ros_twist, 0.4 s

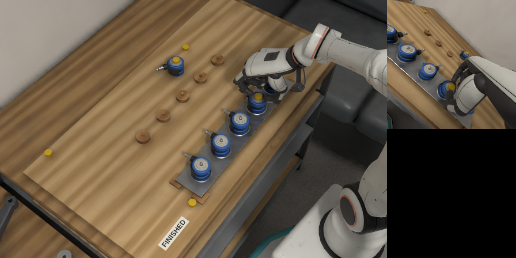R 497 -133 71, 0 0 -100, 95 32 0, 16, tips 24 40 155, 25 93 157, 9 62 101, -14 58 90, -31 56 82. Base. Camera 5 650 1190, 40 -41 -82, -72 -69 -1

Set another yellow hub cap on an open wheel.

twist: {linear: {x: 0.027, y: -0.006, z: 0.043}, angular: {x: 0.00, y: 0.00, z: 0.00}}
gripper: {position: 0.018}
thumb: {thumb_x: 0.000, thumb_y: 0.000, thumb_z: 0.000}
index: {index_x: 0.000, index_y: 0.000, index_z: 0.000}
middle: {middle_x: 0.000, middle_y: 0.000, middle_z: 0.006}
ring: {ring_x: 0.000, ring_y: 0.000, ring_z: 0.003}
little: {little_x: 0.002, little_y: 0.000, little_z: 0.005}
cmd_vel: {linear: {x: 0.000, y: 0.000}, angular: {z: 0.000}}
